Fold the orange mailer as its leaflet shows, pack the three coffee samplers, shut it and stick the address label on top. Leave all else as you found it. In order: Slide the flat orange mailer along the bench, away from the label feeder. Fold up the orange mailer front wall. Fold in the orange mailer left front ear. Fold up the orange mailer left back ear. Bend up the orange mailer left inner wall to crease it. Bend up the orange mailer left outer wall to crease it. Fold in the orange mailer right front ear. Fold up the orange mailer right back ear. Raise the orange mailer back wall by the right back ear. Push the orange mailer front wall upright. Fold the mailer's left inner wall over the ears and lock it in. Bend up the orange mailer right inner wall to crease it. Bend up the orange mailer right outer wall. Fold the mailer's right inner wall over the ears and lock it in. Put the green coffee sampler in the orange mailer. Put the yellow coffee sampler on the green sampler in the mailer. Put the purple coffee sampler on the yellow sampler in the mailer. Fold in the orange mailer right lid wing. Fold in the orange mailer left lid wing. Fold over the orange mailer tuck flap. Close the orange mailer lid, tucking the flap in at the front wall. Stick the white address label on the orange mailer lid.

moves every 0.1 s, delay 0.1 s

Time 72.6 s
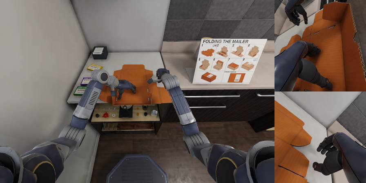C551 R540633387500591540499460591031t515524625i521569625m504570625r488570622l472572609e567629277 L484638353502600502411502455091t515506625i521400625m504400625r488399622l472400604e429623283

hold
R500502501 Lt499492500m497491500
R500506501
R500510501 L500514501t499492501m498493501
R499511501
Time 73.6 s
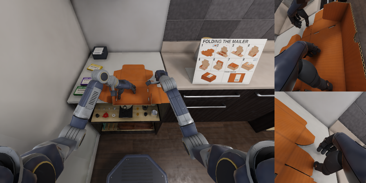C551 R537637387500591541499459591028t512526624i521569625m504570625r488570622l472572609e566630276 L483638353501600502411502455094t515507624i521400625m504398625r488399622l472400604e428623283

R493498501t505497500
R494494501t507497501e503497505 Lm498495501
R493489500t509497501
R492488500t511497501 Lt498490502
R491487500t512498501
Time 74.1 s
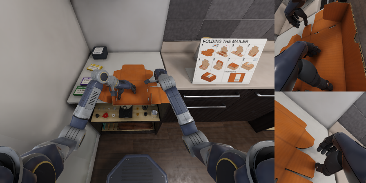C551 R535633387501591541499459591029t509525624i521569625m504570625r488570622l472572609e566629277 L483638353502600502411503455094t515508624i521400625m504399625r488399622l472400604e428623282

R489486500t513497501
R487487499t514498501 Lt498489502
R485489499499499501500t515498501 Lm499495500
R483491500498497502500t516497501
R481493501497495503500t516497501 Lm499496501
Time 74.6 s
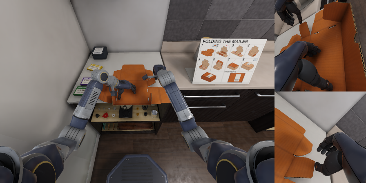C551 R532625387500591541498459591029t511526624i521569625m504570625r488570622l472572609e566627282 L483638353501600502411502455093t515507624i521400625m504399625r488399622l472400604e428623283

R478495501496494503500t517496501 L500514501t498489502
R475500501495494504500
R472507502495494504500
R473513503495494503500t506492501 Lm499497501
R476516502495493502500t499490502 Lm499498501
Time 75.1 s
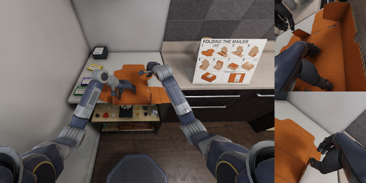C551 R520622387490594534490465593025t529529623i521569625m504570625r488570622l472572609e565622289 L484638353501600502411502455093t515506625i521400625m504398625r488399622l472400604e429623283

R478516502496493502500t496492502
R480517501497495502500t495496501
R483519501498497502500t494498500 Lm498498502
R487520500t493500500 Lt497489502m498499502
R492520500t495501500
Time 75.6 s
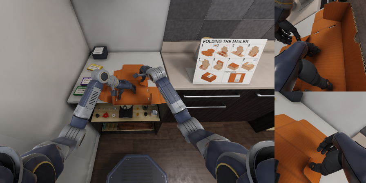C551 R508631387485595527482471594035t522519625i521569625m504570625r488570622l472572609e562622290 L484638353501600502411502455093t516507624i521400625m504398625r488399622l472400604e429623283

R498516501t495502500
R503509501t496503499
R507493502t495503499 Lt497490501m499499501
R512474503e508492510 Lm499500501
R518462502t496501500
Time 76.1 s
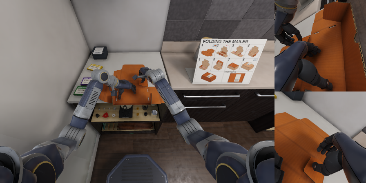C551 R509631387484595526482471594031t515523624i521569625m504570625r488570622l472572609e561623289 L484638353502600502411502455093t515507624i521400625m504399625r488399622l472400604e429623283

R523465500500499499500t500501500
R517479501499492498500t501501500
R508494501497485497500t502500500
R504501501496483496500
R504500501496483496500 Lt496488502
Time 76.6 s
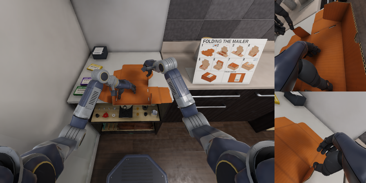C551 R517619387484596522468474591030t514524624i521569625m504570625r488570622l472572609e567617295 L484638353501600502411502455093t515508624i521400625m504399625r488399622l472400604e429623283

R503500501497483496500
R503501501497482496500 Lm498500502
R502501500496482496500
R502501501496483496500
R502501501497483497500
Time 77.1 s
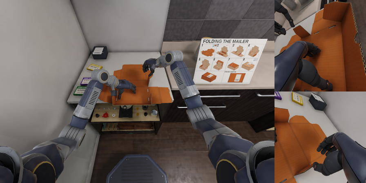C551 R518619386487599510437484576030t515524624i521569625m504570625r488570622l472572609e571610300 L484638353502600502411502455093t515508624i521400625m504399625r488399622l472400604e428623283

R502501501497483497500 Lt496487502m498501502
R502501500497483496500
R501501500496482496500
R501501500496482496500
R501501500497483496500 Lt496486502
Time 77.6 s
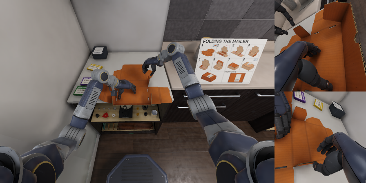C551 R519620386492600500415493552030t515524624i521569625m504570625r488570622l472572609e570600307 L484638353502600502411502455093t515508624i521400625m504399625r488399622l472400604e428623283

R501501500497483496500
R501501500497484496500
R501501500497487497500
R501501500498491498500 Lm499501502
R500501500499495499500
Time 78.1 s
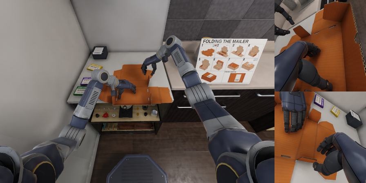C551 R520620385499600494403501525030t515524624i521569625m504570625r488570622l472572609e565589314 L484638353502600502411502455093t515507624i521400625m504399625r488399622l472400604e429623283

hold
hold
hold
R501512500t500505500i500496500m500495500r500495500l500495500 L500516500
R502523499
R502523500i500495500m500495500r500495500l500495500
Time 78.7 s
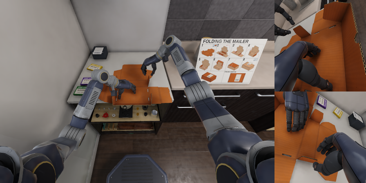C551 R520622385500600493403502523029t515525624i521569625m504569625r488569622l472571609e564588315 L484638353502600502411502455093t515507624i521400625m504399625r488399622l472400604e429623283

R501516500t500504500i500495500m500495500r500495500l500495500
R500511500t500504500i500495500m500495500r500495500l500495500
R500506501t500504500i500495500m500495500r500494500l500495500
R500503501t500504500i500495500m500495500r500494500l500495500 Lm498502501
Rt500504500i500495500m500495500r500494500l500495500
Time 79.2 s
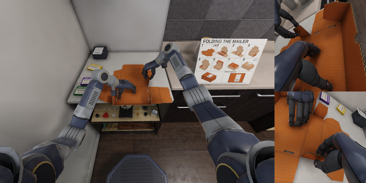C551 R520630385500600493403502523013t515532624i521561625m504560625r488560622l472562609e564592313 L484638353502600502411502455093t515507624i521400625m504399625r488399622l472400604e429623283

R501501500t500504500i500495500m500495500r500494500l501495500
Rt500504500i500495500m500494500r500495500l501495500 L499516500
Rt500505500i500495500m500497500l500495500 Lt497486502m498502502
R500501500501500500500t501507498i500497499m500498499r500497500l500495500
R500498495507500500500t503522491i499491495m500494496e513515491
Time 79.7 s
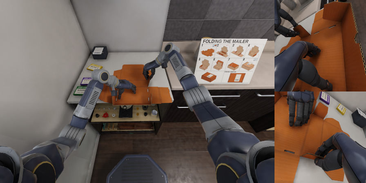C551 R521630385500600493403502523003t515536625i521553626m504554626r488552622l472555609e564592313 L484638353501600502411502455093t515508624i521400625m504399624r488399622l472400604e429623283

R500495489512500500500t505533483i499485492m501489494e521527482 Lm499502503
R500494486515500500500t505534481i499483491m501486492
R500495484515500500500i497482491m501484492r500497499l500499500
R499497483514500500500t506532482
R499499483514500500500i499481491l500499500
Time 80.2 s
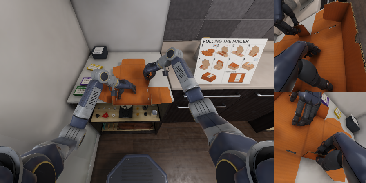C551 R521627380500599516403497522000t513541623i521552624m502556626r487549622l472551609e573605303 L484638353502600502411502455093t515508624i521400625m505400625r488399622l472400604e429623282

R500501483515500500500r501499500 Lm497502502
R500503481515500500500
R499506480514500500500t509532482m505483491 Lm496502502
R498509481513500500500
R498511481512499500500 Lt499487502
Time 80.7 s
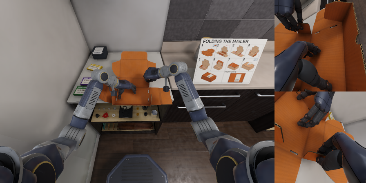C551 R521626373500589546403489521000t513541623i520552625m501556626r487548621l472550609e576620288 L484638353502600502410502456093t514507624i521400625m506399625r488399622l472400604e428623283

R498514481512499500500i500480490r500501501 Lm495502502
R498517482512499500500
R498519483511499499500t507533482i500481491m501487494 Lt500487502
R498522485510500499500 Lm495502502
R497523487509500500500
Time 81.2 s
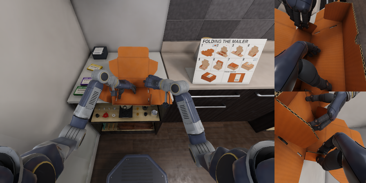C551 R520627365499570571403483516000t513542623i520553625m504556626r487545620l472550609e570633267 L484638353502600502410502456093t513507624i521400625m505399625r488399622l472400604e428623283

R499519494505500499500t507530483i500479489m501485493 Lt502487502
R500515500 L499513502
Ri500477488m501484492r499507503 L499497502m496503502
R500512503496499499500 L499480503t503489502
Ri499478490m500485493r499506503 L500479502t502501501m500502500
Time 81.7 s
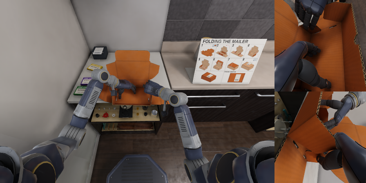C551 R520630361499561580403480514000t513544622i520555626m505557626r489542619l472550609e564636254 L484637353501600501410501456084t514498626i521400625m501399627r488399622l472400604e429623284

Lt501509499m502499498
Lt500510498
Lt500507498m502499499
Lm502499500
hold
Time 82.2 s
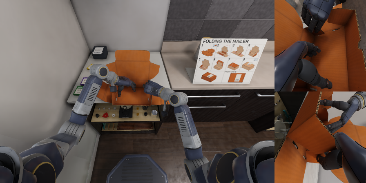C551 R519630361499561579403480514000t513545622i520555626m503557627r489542619l472550609e564636254 L484632353500600500411500455090t515505625i521400625m503400625r488399622l472400604e428620286

R502512501497501499500 L500495500501498499500t500492500i500510500m501508500r500508500l500505502
R503512498497503499500 L500488499502494498500t500488500i500513500m500511500r500511500l500508504
R503512497496504499500 L500480497504490496500t500488500i500512500m500511500r500511500e496502495
L500472495505487494500t500489500i500512500m500512500r500511500l500509503
L501470490506485494500t500495500i500506500m500511500r500510500l500509502
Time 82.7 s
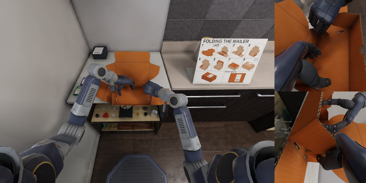C551 R520631360501561579403480517000t513545622i520555626m503558627r489542619l472550609e563637251 L484627352503600504415505447069t515495625i521412625m504410626r488410622l472406608e428621285

R502510500 L503473482506485494500t500496500i500505500m500505500r500505500
L505480475506485493500t500497500i500502500m500503500r500504500l500505500
L506489470506484493500t500496500i500502500r500502500
L508495467506484494500t500498500
L508498465506485494500t500489499i500507500m500504499
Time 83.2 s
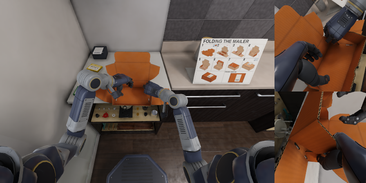C551 R520631359501561579404480517000t513545622i520555626m503558627r489542619l472550609e563637251 L486614342513597518436522427053t515488625i521420625m504420626r488420622l472417609e430628275

L510505466506486495500t500496499i500502500m500502499
L515514469506488496500t500501500i500499500m499500500
L518519471506489497500m500498500
L518520472507489497500
L517521472507489498500e522489413
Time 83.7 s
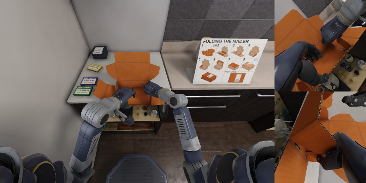C551 R520631360501561579404480517000t513545622i520555626m503558627r489542619l472550609e563637251 L492618325516593533459537416048t515485624i521421625m504421625r488420622l472418609e444637243

L517524471507489498500
L517526477507489498500
L517529494507489498500
L515525510507491498500
L510508520
